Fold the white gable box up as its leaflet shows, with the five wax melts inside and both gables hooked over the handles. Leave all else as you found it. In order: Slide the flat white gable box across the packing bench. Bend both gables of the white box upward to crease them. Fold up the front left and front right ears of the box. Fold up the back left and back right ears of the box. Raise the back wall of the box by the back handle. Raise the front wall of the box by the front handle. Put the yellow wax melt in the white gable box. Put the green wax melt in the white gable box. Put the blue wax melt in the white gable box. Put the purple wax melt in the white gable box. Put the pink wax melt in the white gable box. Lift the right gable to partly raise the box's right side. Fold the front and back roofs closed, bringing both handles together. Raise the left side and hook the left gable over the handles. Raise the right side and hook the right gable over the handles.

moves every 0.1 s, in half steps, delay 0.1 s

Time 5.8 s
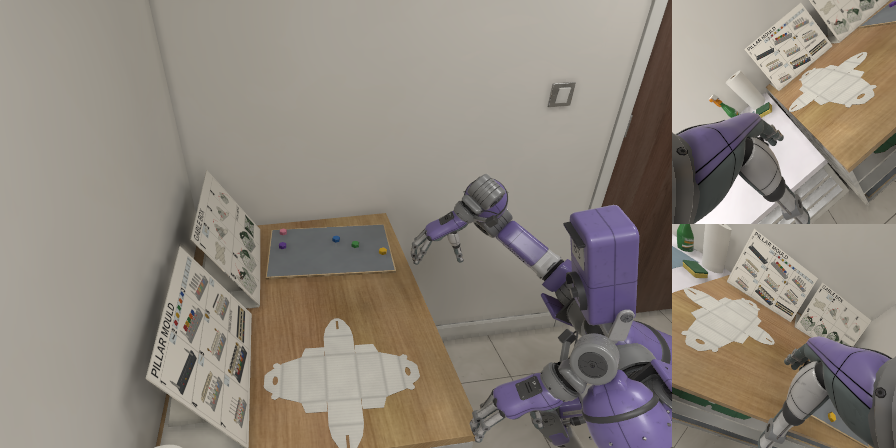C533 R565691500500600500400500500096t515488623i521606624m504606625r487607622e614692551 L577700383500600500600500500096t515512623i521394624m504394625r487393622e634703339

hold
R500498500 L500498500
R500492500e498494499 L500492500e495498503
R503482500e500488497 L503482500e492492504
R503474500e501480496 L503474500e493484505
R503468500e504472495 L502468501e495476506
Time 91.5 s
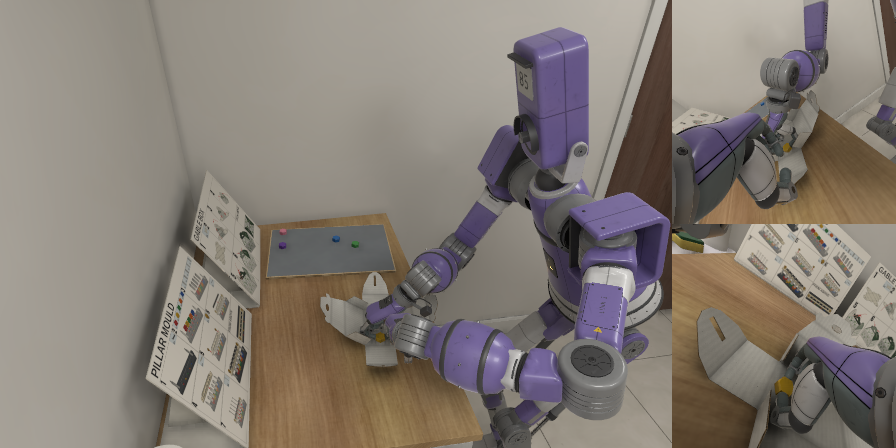C533 R525737473500600500400500500012t518528606i517565608m506545563r490543556e586712536 L535708437499599514510514402010t518471606i518435608m506457574r490460566e597652369

Rt500497500i500502500
Rt500497500i500502499
Rt499496500i499503500
Rt499499500m500499504r500499503
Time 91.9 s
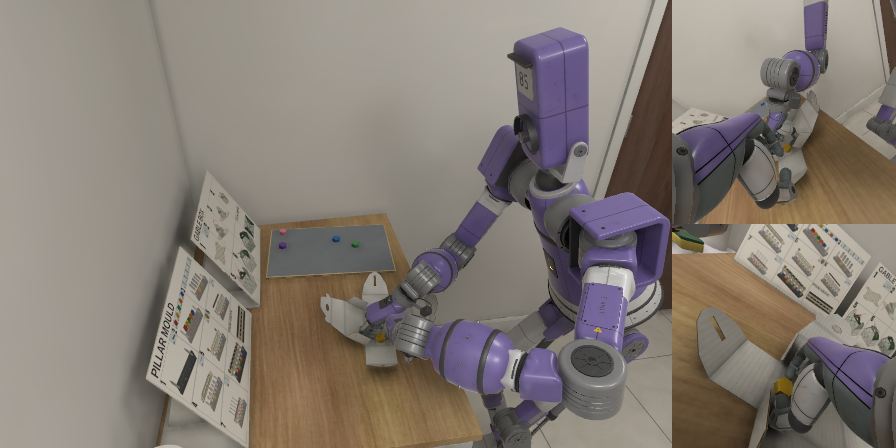C533 R525737473500600500400500500016t518525606i517567608m506545563r490543556e587712536 L535708437499599514510514402010t518471606i518435608m506457574r490460566e597652369

Ri500502500m500500506r500498506
Rm500500506r500497507
Ri500500499m500500506r500499506
Rm500499505r500500504
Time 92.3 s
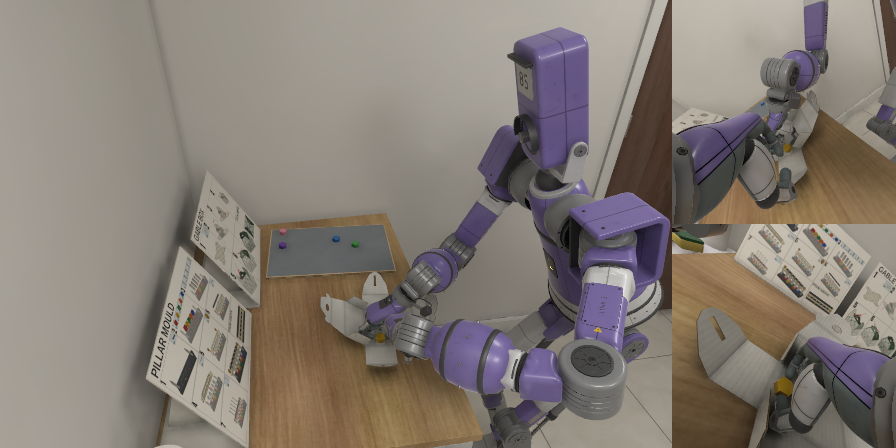C533 R525737473500600500400500500017t517525606i517569608m506544570r490540563e587712536 L535708437499599514510514402010t518471606i518435608m506457574r490460566e597652369

Rr500500503
R502496501t500498500i500502500m500500502
R499472507
R498448519t499498500
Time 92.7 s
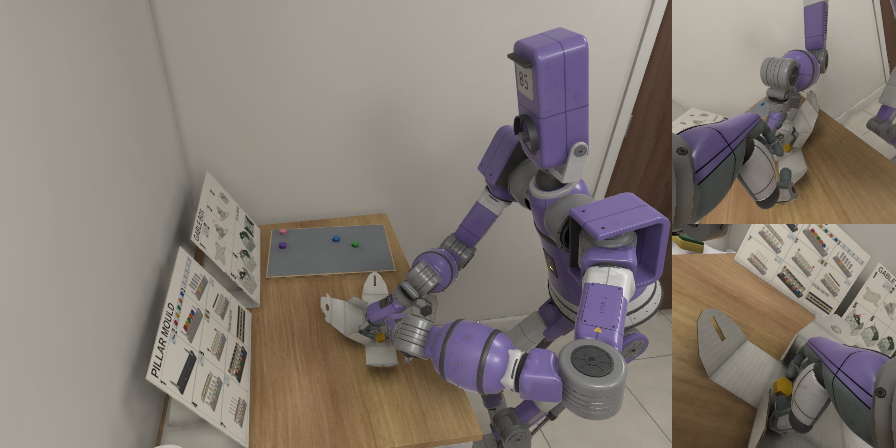C533 R525735473500600500400500500019t517523606i517571608m506544574r490540566e586712536 L535708437499599514510514402010t518471606i518435608m506457574r490460566e597652369

R494438539500502500500e478488521
R490442559
R488452581
R488462594501504498500
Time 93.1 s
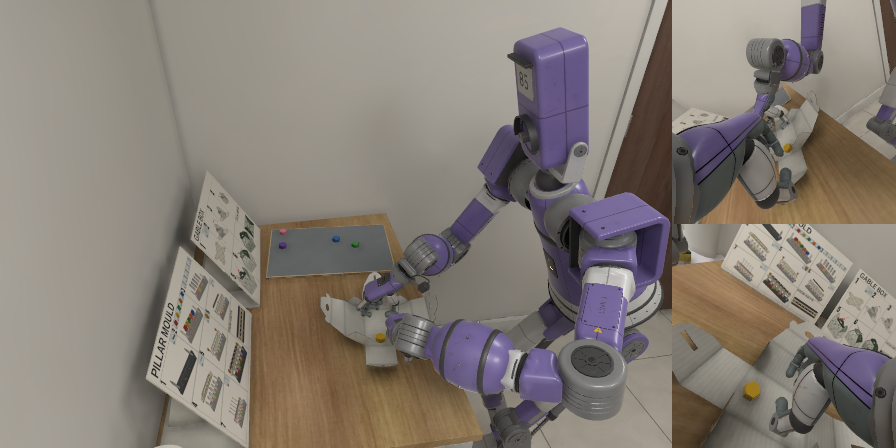C533 R523723485500600499400500500020t517522606i517571608m506544574r490540566e583709543 L535708437499599514510514402010t518471606i518435608m506457574r490460566e597652369

R486472602
R485482604500504500500
R484490608502506501500e521482582
R486496610502506501500e526480583
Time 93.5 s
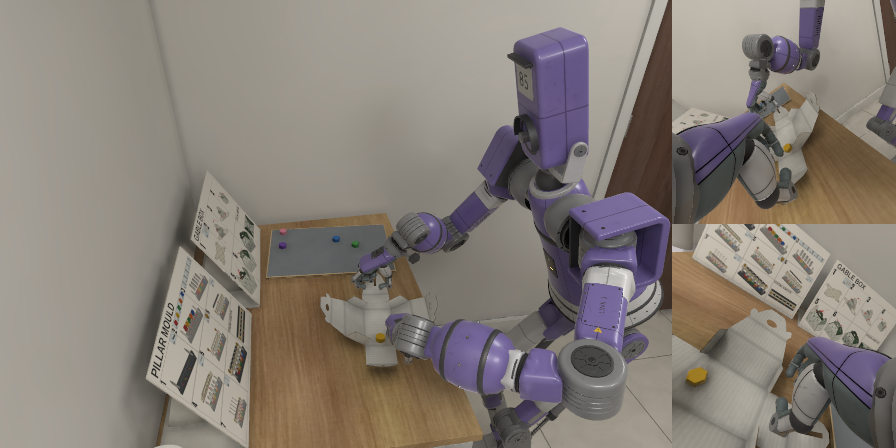C533 R521719505500600499400500504020t517522606i517571608m506544574r490540566e585708554 L535708437499599514510514402010t518471606i518435608m506457574r490460566e597652369

R487498608500506500500e531480576
R487500608500506500500e534476572
R486500610500506500500
R485502607500506500500
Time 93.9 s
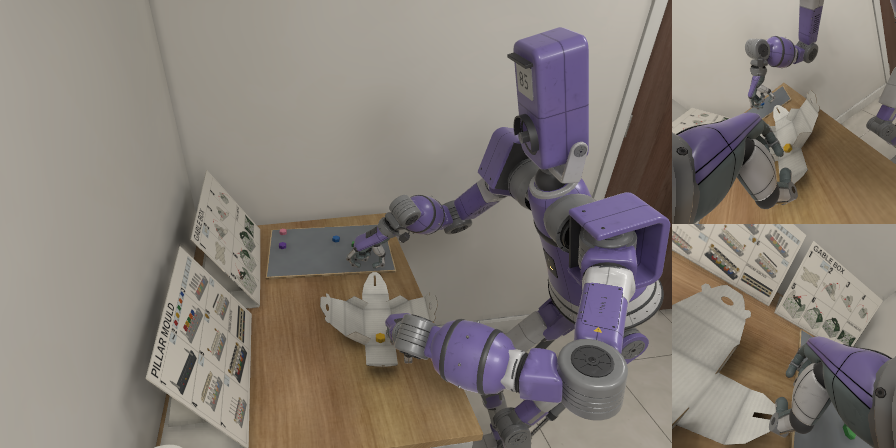C533 R518718529500600500400500508020t517522606i517571608m506544574r490540566e591703572 L535708437498599514510514402010t518471606i518435608m506457574r490460566e597652369

R485502607500508500500
R487504608503510500500
R487506605503510500500
R485508607500508500500
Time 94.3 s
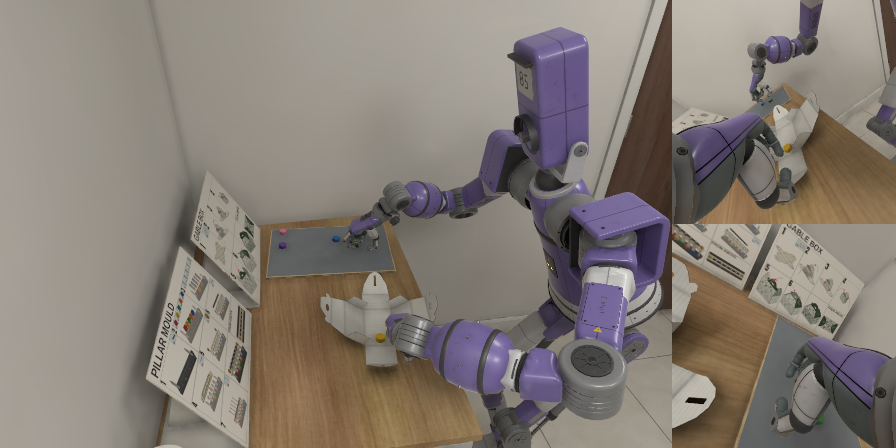C533 R515719552500600500401500514020t517522606i517571608m506544574r490540566e599697584 L535708437498599514510514402010t518471606i518435608m506457574r490460566e597652369

R488510604500508500500
R489514596502510501500
R491520578502508501500
R493526556500506500500
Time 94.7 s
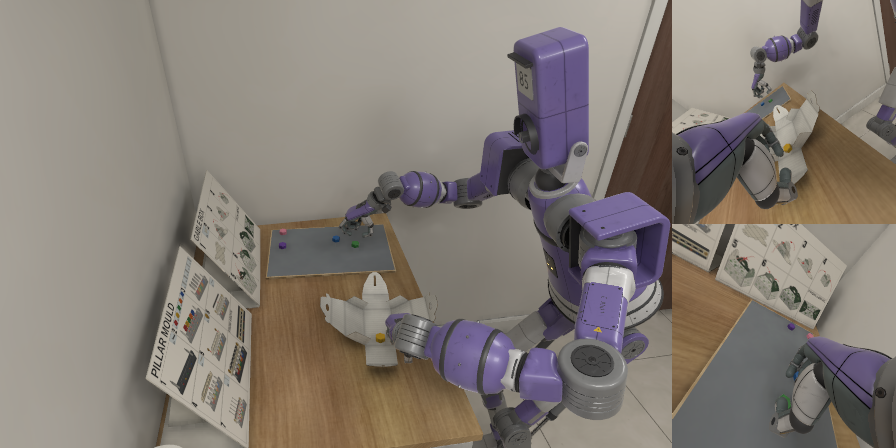C533 R512722574500600500402500520020t516522606i517571608m506544574r490540566e605692591 L535708437498599514510514402010t518471606i518435608m506457574r490460566e597652369

R496526533
R499524514
R499514504
hold
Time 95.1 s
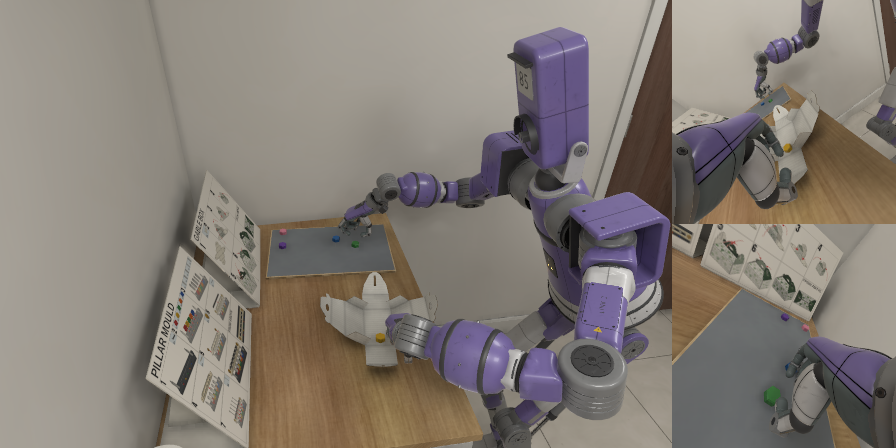C533 R511727580500600500402500522020t516522606i517571608m506544574r490540566e607692591 L535708437499599514510514402010t518471606i518435608m506457574r490460566e597652369

hold
hold
R500524500
R500546500
R501546498
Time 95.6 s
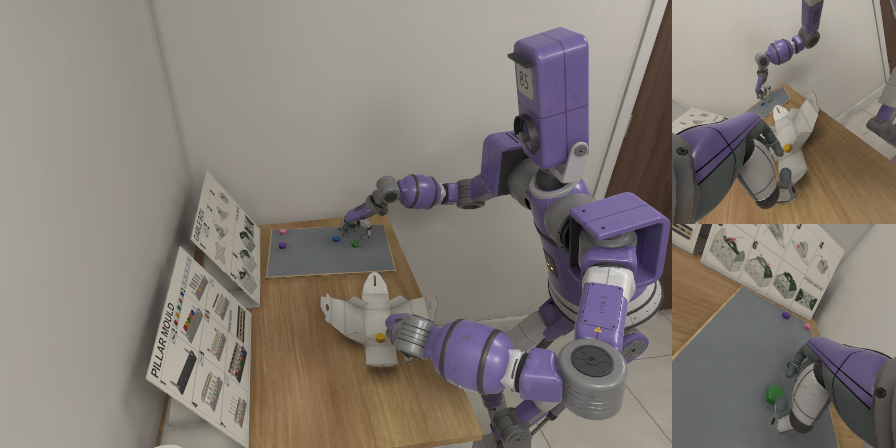C533 R511730580500600500402500522020t516522606i517571608m506544574r490540566e608693591 L535708437498599514510514402010t518471606i518435608m506457574r490460566e597652369

R501530498
R500516500
R500506500
hold
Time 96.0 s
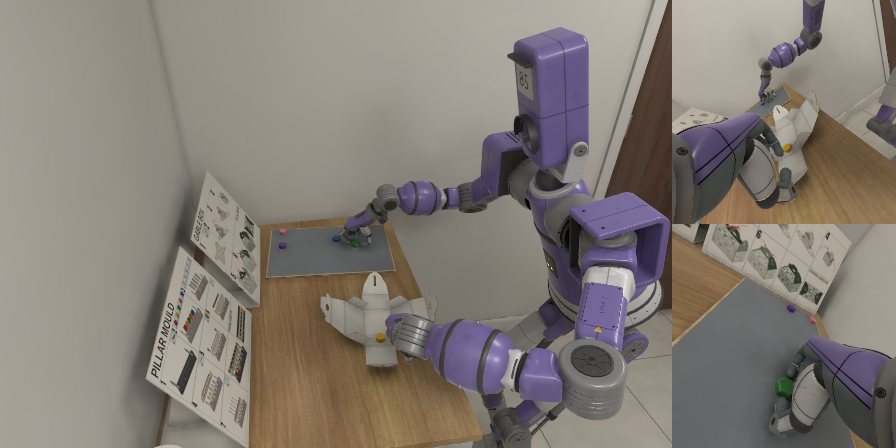C533 R511736580500600500402500522020t516522606i517571608m506544574r490540566e609695589 L535708437499599514510514402010t518471606i518435608m506457574r490460566e597652369

Rt500503500i500497500
Rt501505500i501495500
hold
Ri501495500
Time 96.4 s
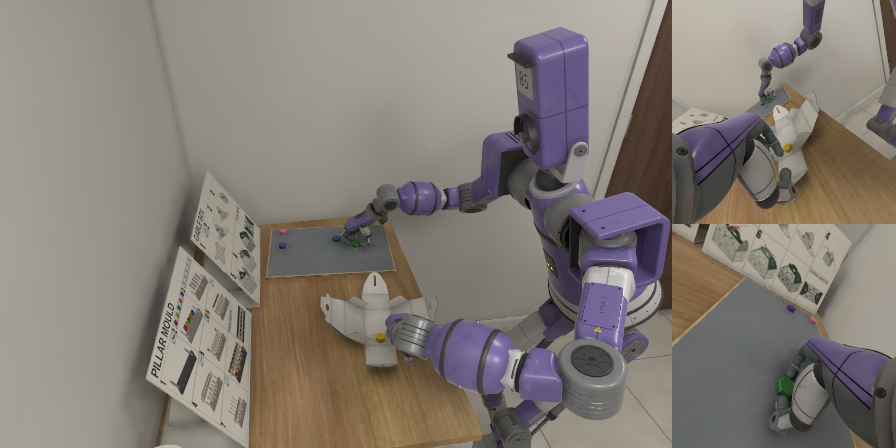C533 R511736580500600500402500522015t517526606i517568608m506544574r490540566e609695589 L535708437499599514510514402010t518471606i518435608m506457574r490460566e597652369

Rt500502500i500495500
hold
Rt500499499i500499499
Rt500502498i500497498m500500498r500500498
Rt500505498i501496497m500500497r500500497
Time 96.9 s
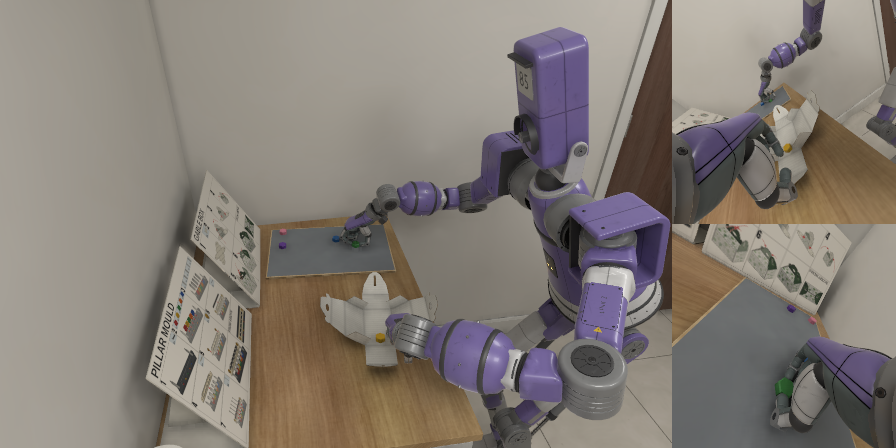C533 R511736580500600500402500522012t517527607i518564608m506544574r490540566e609695589 L535708437499599514510514402010t518471606i518435608m506457574r490460566e597652369

Rm500500497
R500496500t501506499i501494498m500500497r500500497
R501478498i501493498m500500497r500500497
R501458493m500500497
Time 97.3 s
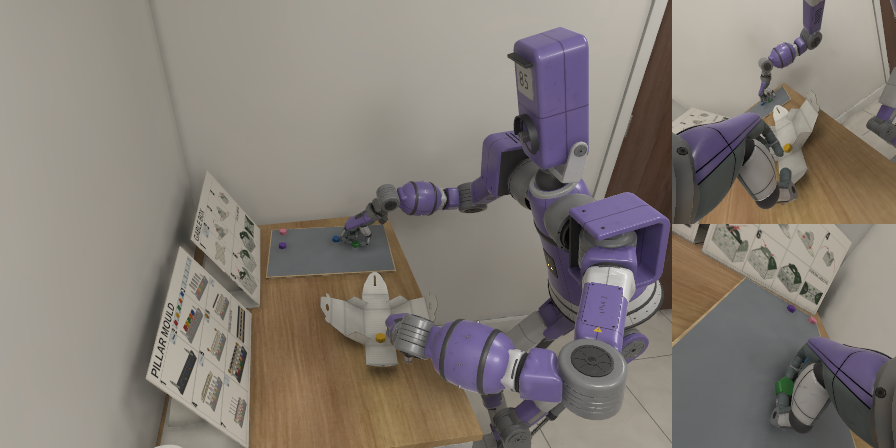C533 R511736580500600500402500522011t517528606i518564607m506544570r490540563e609695589 L535708437499599514510514402010t518471606i518435608m506457574r490460566e597652369

R502450476500498500500t500505498m500500497r500500497
R504452457500496500500
R506462438500494500500m500500497r500501497
R507468421500492500500
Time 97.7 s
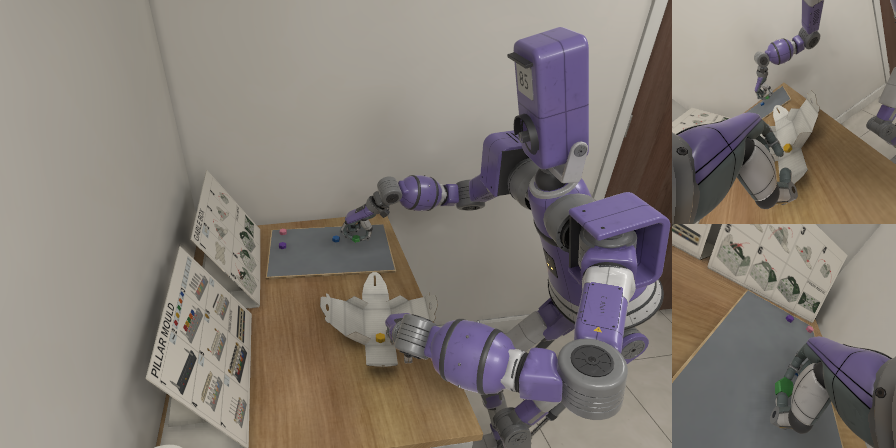C533 R512726575500600500402500521011t518528607i518564608m506544567r490540559e607693590 L535708437499599514510514402010t518471606i518435608m506457574r490460566e597652369

R508478408500492500500m500500497r500501498
R510480402500492500500
R509484399498492499500
R511488398498492499500m500501499r500502499
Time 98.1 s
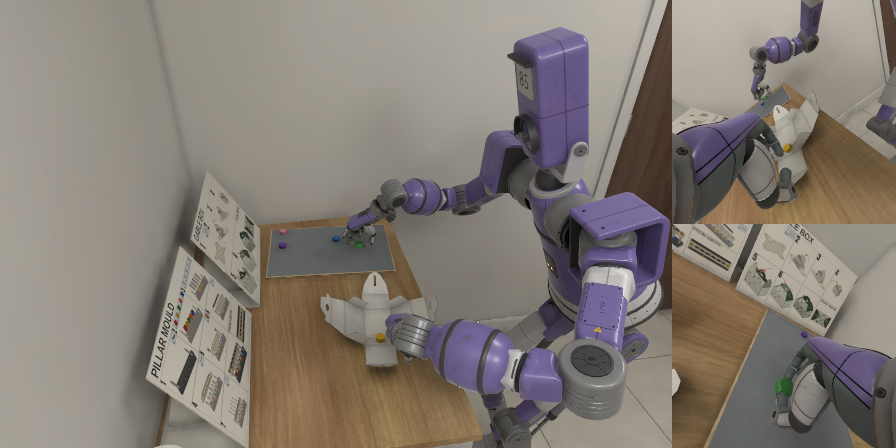C533 R514721556499600500401499515011t518528607i518564608m506544564r490541557e602696586 L535708437499599514510514402010t518471606i518435608m506457574r490460566e597652369

R511492398498492499500
R509494399500492500500
R509496397500492500500
R511498398498494499500
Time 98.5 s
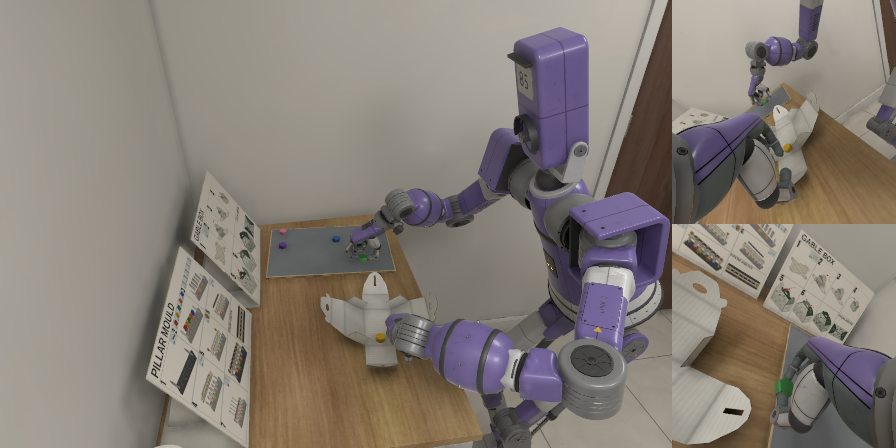C533 R516718534500600500400500509011t518528607i518564608m506545563r490543556e594701576 L535708437499599514510514402010t518471606i518435608m506457574r490460566e597652369

R509500399498494499500
R509502399500494500500
R511504398500494500500
R510508405
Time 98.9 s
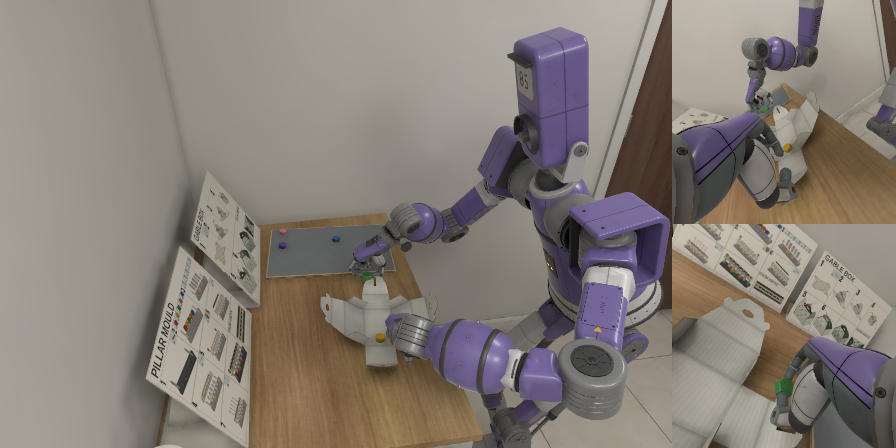C533 R518718512500600500400500505011t518528607i518564608m506545563r490543556e586706561 L535708437499599514510514402010t518471606i518435608m506457574r490460566e597652369

R509516409500496500500e482508439
R510522415500494500500e487506446
R508526424e496508451
R509530432e501508454
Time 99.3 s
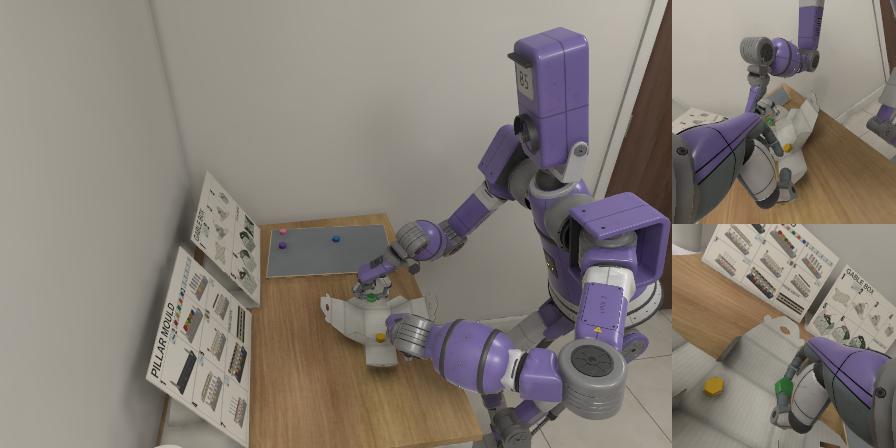C533 R520721492500600501400500501011t518528607i518564608m506545563r490543556e582708547 L535708437499599514510514402010t518471606i518435608m506457574r490460566e597651369

R506526445499498502500
R503520461
R502512478
hold
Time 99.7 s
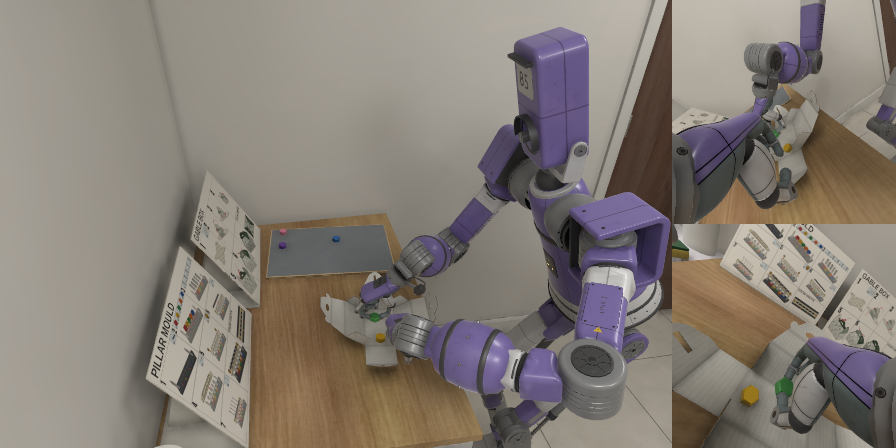C533 R521727480500600500400500500011t518528607i518564608m506545563r490543556e582709539 L535708437499599514510514402010t518471606i518435608m506457574r490460566e597651369

hold
hold
R500526500
R500552500
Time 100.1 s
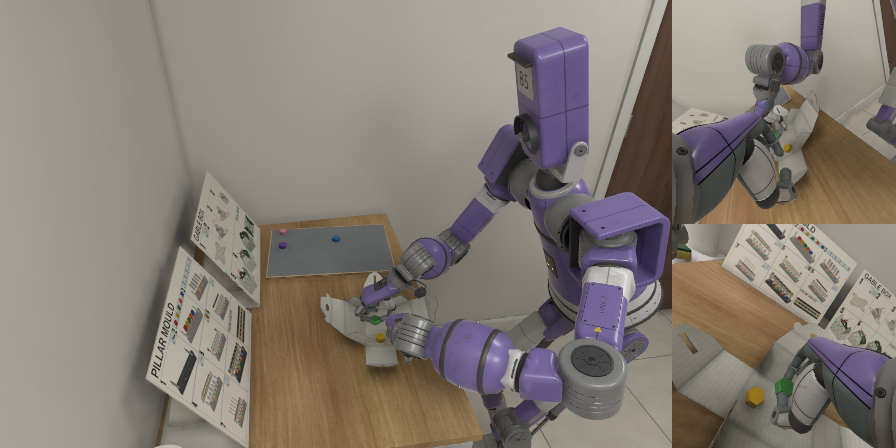C533 R521728479499600500400499500011t518528607i518564608m506545563r490543556e582709538 L535708437499599514510514402010t518471606i518435608m506457574r490460566e597652369

R500550500
R502536501t499504498i501494498
R500518500t500501499i501498499
Rt500499500i500501500
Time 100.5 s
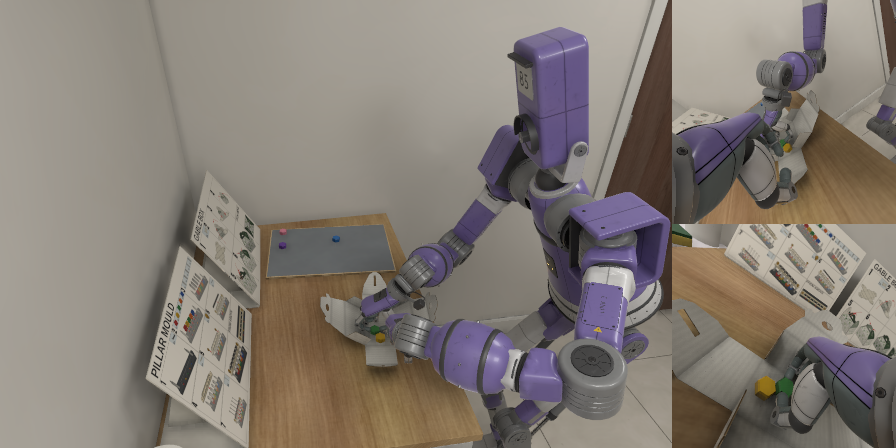C533 R522738479500600500400500500011t517528607i518564608m506545563r490543556e586711540 L535708437499599514510514402010t518471606i518435608m506457574r490460566e597652369

Rt500498500
Rt500497500i499502500
Rt500497500i500502499
Rt500497500i500503500
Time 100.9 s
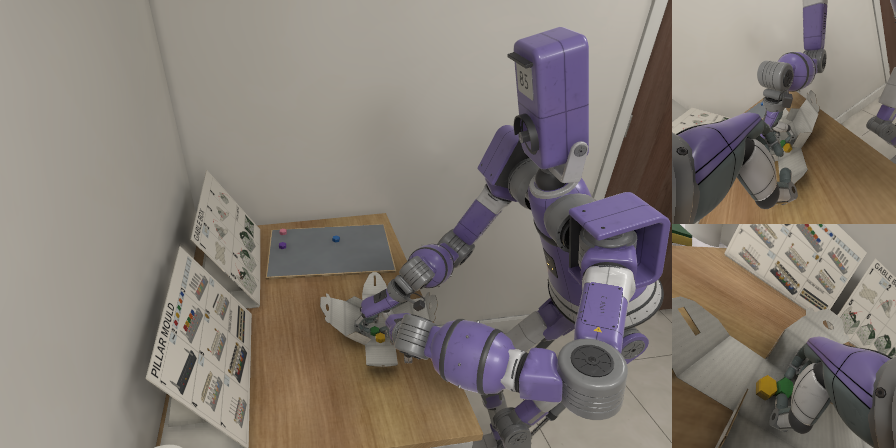C533 R522738479499600500400499500015t518526607i517566608m506545563r490543556e586711540 L535708437499599514510514402010t518471606i518435608m506457574r490460566e597652369

Rt500499500i500503500m500499503r500499502
Rr500499503
hold
Rm500500501
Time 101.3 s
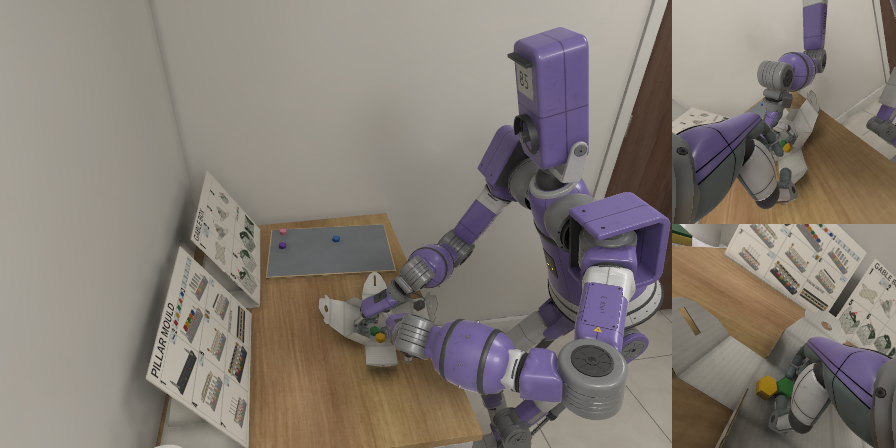C533 R522738479499600500400499500017t518524607i517569608m506544566r490542559e586711540 L535708437499599514510514402010t518471606i518435608m506457574r490460566e597652369

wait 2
R499472507t499498500i499502500m500500503r500499503
R497444516m500500506r500499505
R491434534m500500506r500499505e473486517
R487440551501502498500m500500505r500499504e476484529
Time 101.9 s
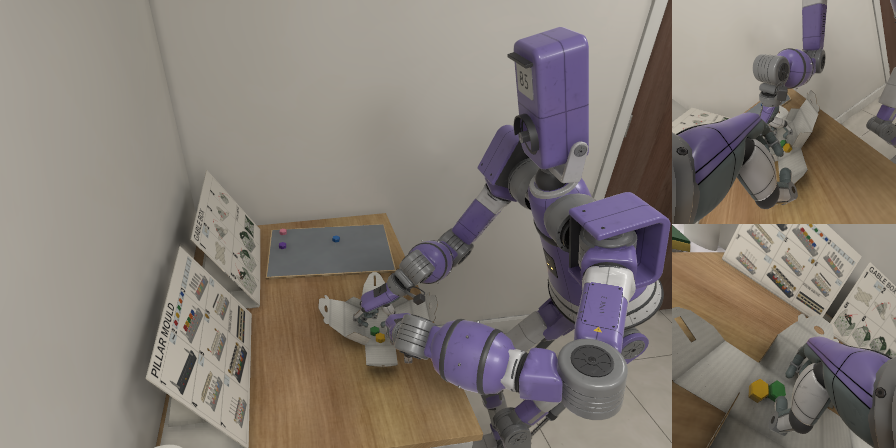C533 R521732480499600500400499500020t517523607i517571608m506544569r490541561e585710540 L535708437499599514510514402010t518471606i518435608m506457574r490460566e597652369

R482450570e484484541
R478460585500504500500m500500502r500499502e493484553
R477474595
R476484596500504500500
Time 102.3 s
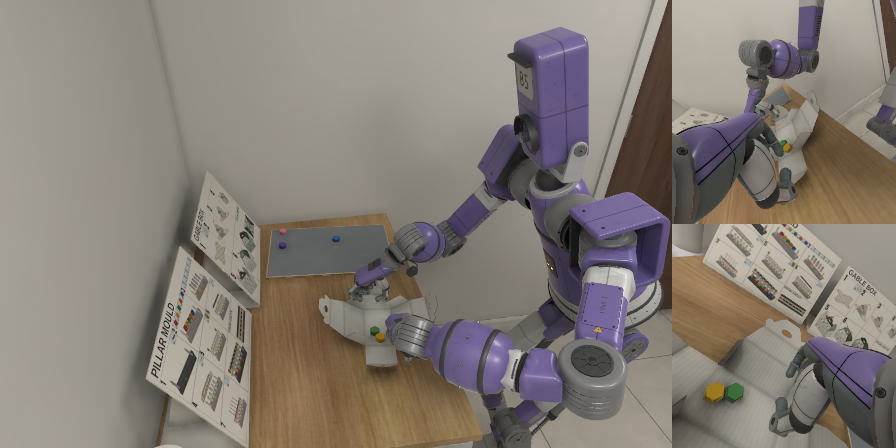C533 R517720497499600500400499502020t517522607i517571608m506544574r490540566e582706553 L535708437499599514510514402010t518471606i518435608m506457574r490460566e597652369

R475492601500506500500
R475496601
R475498601500504500500
R475500601501506498500
